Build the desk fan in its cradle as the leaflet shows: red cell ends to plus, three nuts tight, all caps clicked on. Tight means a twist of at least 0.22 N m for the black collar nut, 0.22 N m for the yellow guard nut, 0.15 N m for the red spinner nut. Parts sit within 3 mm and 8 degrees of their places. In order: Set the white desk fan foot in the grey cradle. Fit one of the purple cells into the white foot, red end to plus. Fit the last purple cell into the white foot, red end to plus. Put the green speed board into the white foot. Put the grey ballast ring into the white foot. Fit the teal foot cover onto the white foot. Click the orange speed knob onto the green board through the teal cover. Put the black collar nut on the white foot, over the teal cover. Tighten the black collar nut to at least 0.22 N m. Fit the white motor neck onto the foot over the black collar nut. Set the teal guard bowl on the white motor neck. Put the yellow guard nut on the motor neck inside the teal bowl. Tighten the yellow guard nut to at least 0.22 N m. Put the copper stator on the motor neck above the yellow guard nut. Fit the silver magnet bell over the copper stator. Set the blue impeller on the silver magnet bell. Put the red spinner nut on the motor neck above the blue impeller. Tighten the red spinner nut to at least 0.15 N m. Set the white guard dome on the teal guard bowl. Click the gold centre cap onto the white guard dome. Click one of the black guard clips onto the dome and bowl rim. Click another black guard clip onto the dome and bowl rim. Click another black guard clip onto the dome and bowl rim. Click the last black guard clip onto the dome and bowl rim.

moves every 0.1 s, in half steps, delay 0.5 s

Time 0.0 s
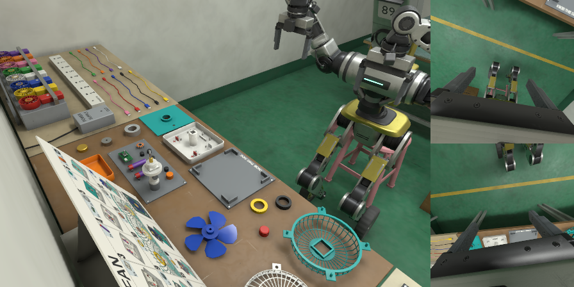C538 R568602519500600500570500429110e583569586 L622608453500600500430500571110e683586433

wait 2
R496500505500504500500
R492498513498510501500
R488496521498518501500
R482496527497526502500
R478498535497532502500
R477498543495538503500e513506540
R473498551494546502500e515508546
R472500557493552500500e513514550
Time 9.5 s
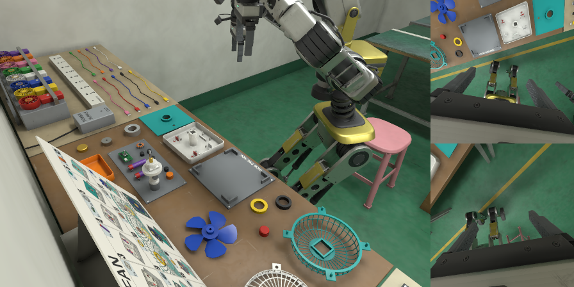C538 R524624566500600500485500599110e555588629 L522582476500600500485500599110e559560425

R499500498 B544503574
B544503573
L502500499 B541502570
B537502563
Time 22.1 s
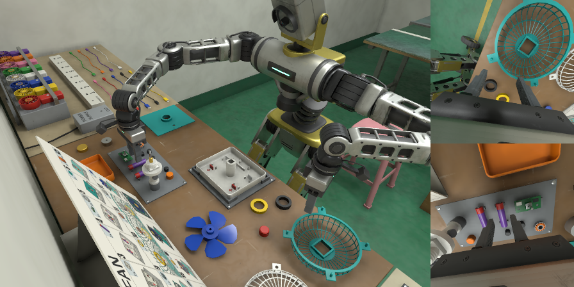C538 R435667445500600500436500577034e461604512 L570657390500600500440500420064e642601384

R500500500
R500500500500500500466
hold
R500500500
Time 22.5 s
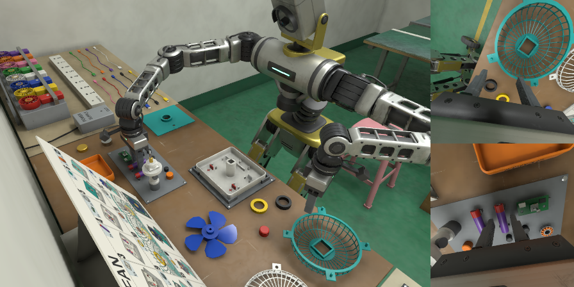C538 R436675446500600500438500579034e461608512 L570657390500600500440500420064e642601384

hold
hold
hold
R503478500
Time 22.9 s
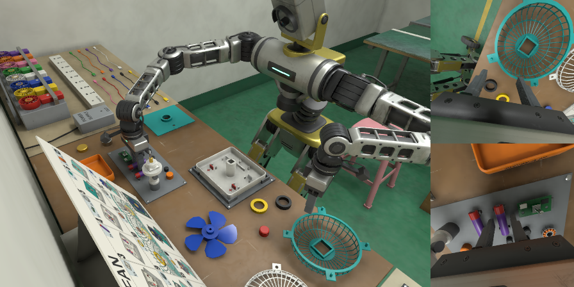C538 R436676446500600500438500579020e461608512 L570657390500600500440500420064e642601384

R510456500e496468508
R537450501e494466519
R566460503
R581476504
R584486504
R597492502
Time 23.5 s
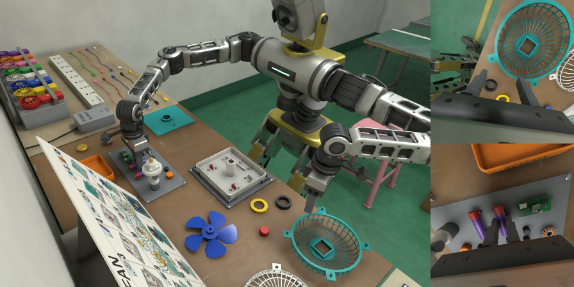C538 R436676446500600500438500579016e461608513 L570657390500600500440500420064e642601384

R610492503
R621492505
R624492506
R623494504
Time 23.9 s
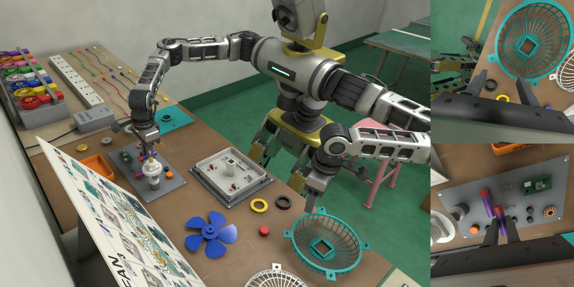C538 R446666446500600500438500579016e459602517 L570657390500600500440500420064e642601384

R622496502e509490464
R618504505500498497500
R608512504
R573528502
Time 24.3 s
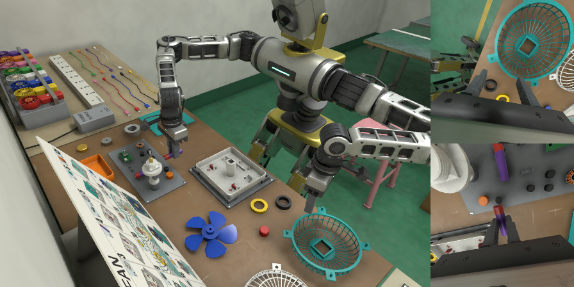C538 R467665447500600500438500579016e459600518 L570657390500600500440500420064e642601384

R534538500500500500500
R510528500
hold
hold
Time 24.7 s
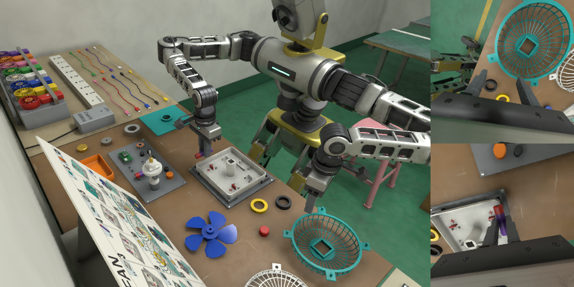C538 R496664448500600500438500578016e461599511 L570657390500600500440500420064e642601384

hold
R498502501
R498504501
R500506500
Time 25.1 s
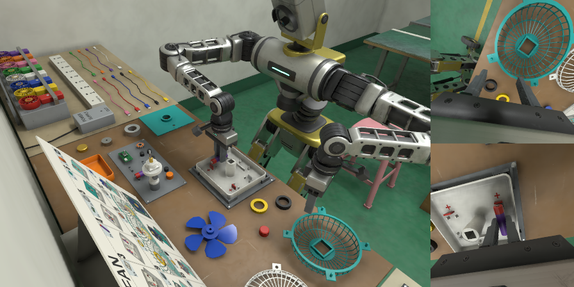C538 R507670449500600500438500578016e463603505 L570657390500600500440500420064e642601384

R500508500
R500510500
R500510500
R500512500
R500516500
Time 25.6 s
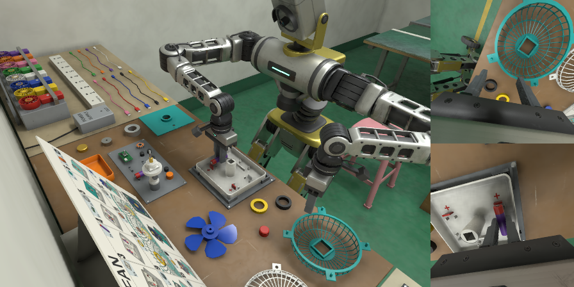C538 R506671449501600500438500578016e463603505 L570657390500600500440500420064e642601384

R500516500
R498516501
R498514501
R498514501
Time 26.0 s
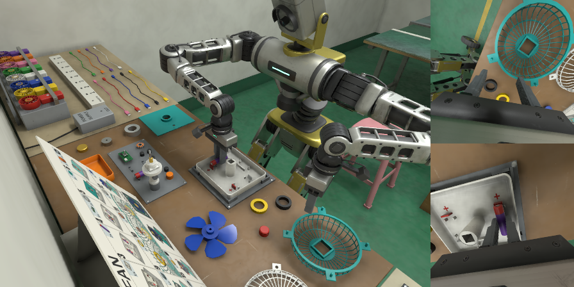C538 R506672449500600499438501578017e463604505 L570657390500600500440500420064e642601384

R497514500
R497518500
R497520500
R497522500
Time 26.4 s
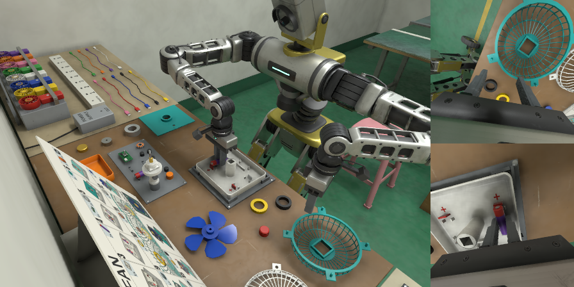C538 R507673449500600499438501578017e463605505 L570657390500600500440500420064e642601384

R499500498500500500500
hold
R497500500
R497500500
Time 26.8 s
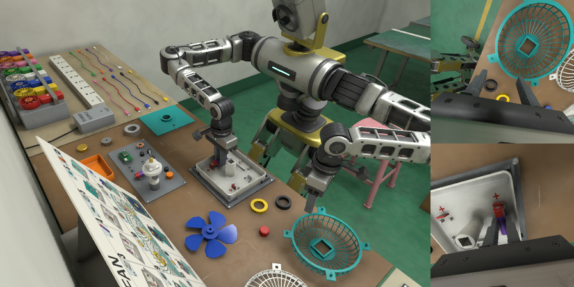C538 R507674449501600500437501578017e463605505 L570657390500600500440500420064e642601384

hold
hold
hold
R497502500500502503500
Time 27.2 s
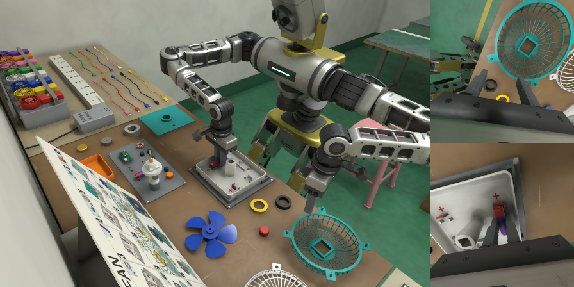C538 R507674449501600500437501578016e463605505 L570657390500600500440500420064e642601384

R497506500
R497508500
R497512500
R497514500
R497518500
R497522500
R497524500
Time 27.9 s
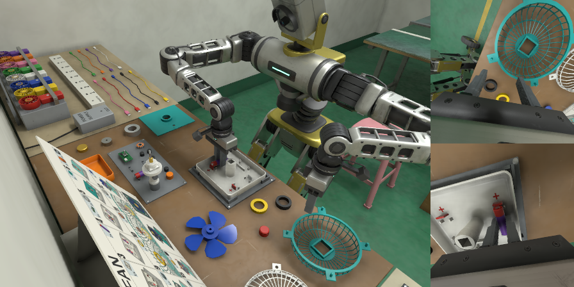C538 R507674449501600500438501578016e463605505 L570657390500600500440500420064e642601384

R497520500500500500500
hold
hold
R497508500
R497502500498500501514
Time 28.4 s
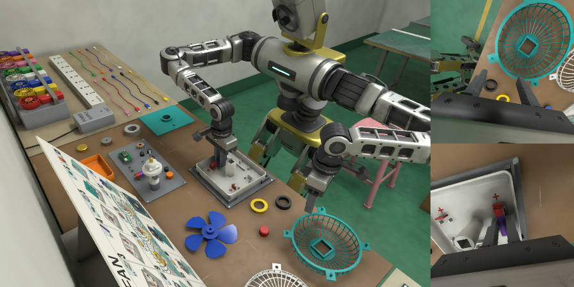C538 R507675449501600500438501578017e463606505 L570657390500600500440500420064e642601384

R497500500500500503509
hold
R500500500500500500500
R500496500
R500478500
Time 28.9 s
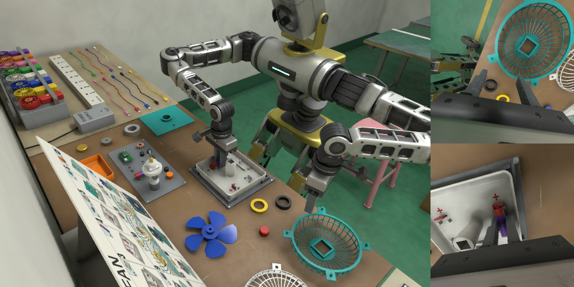C538 R507676449501600500438501578016e463606505 L570657390500600500440500420064e642601384

R494458499
R469448495497500500500
R441448490496500498500
R411456482495500496500
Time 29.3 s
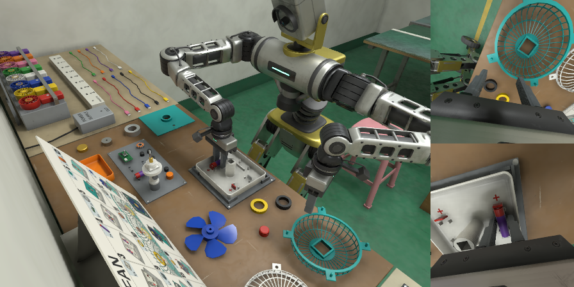C538 R506676449500600500438500578025e463606505 L570657390500600500440500420064e642601384

R392464476494500495500
R382470475493500493500
R383470477494500495508
R386472478494500495500
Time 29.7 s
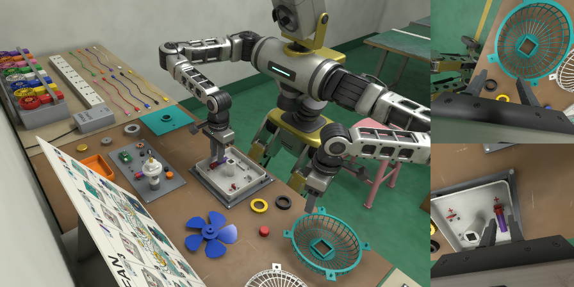C538 R502667448500600498438502578025e462602507 L570657390500600500440500420064e642601384

R391474477492500496500
R406478481493500497500
R421484482496500498500
R424492483496498498500
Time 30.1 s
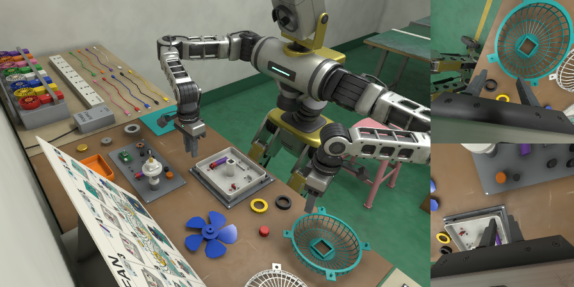C538 R479659443505600494438508578025e460600516 L570657390500600500440500420064e642601384

R425504484495500496500
R443534489496500498500
R465560493
R486566498498500501500
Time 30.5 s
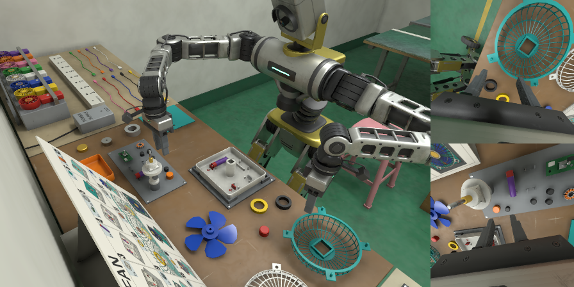C538 R458654439508599489439513578033e459599517 L570657390500600500440500420064e642601384

R496552498
R500530500
hold
hold
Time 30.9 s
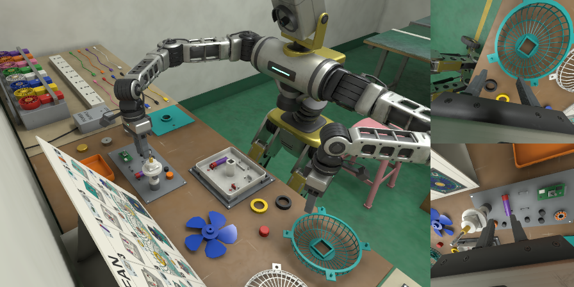C538 R444657436511599487439517577033e461601512 L570657390500600500440500420064e642601384

hold
R499516498500500500493
R499534498
R500544500
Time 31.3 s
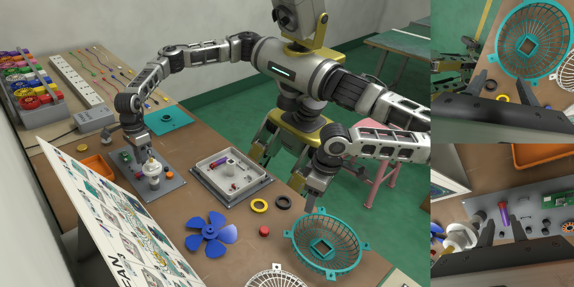C538 R443667435511598486439517577033e461607511 L570657390500600500440500420064e642601384

R501540502
R500524500
R500510500
hold
R500500500500500500473
